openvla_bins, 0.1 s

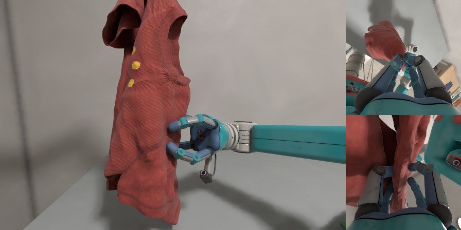R -7 34 266, -83 -9 -55, 48 -62 -62, 25, tips 0 -17 123, 21 0 123, 0 21 123, -21 0 123. L -44 -236 265, 17 85 50, -10 -49 86, 1, tips 0 6 124, 7 0 128, 0 -8 125, -9 0 125. Base. Head 3 8. Camera 317, 0 -99 -14

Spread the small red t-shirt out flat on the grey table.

128 128 128 128 128 128 34 128 129 128 127 128 128 128 127 128 129 128 128 128 128 128 128 128 128 0 128 128 128 128 128 128 128 128 128 128 128 128 128 128 128 128 128
